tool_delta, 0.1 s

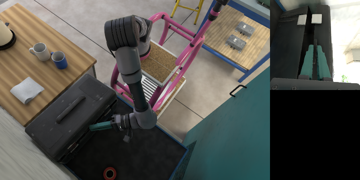R -122 887 247, -97 20 -14, -23 -96 18, 8. Camera 2014, 7 89 45, 100 -8 0

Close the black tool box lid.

R499480501493500493492
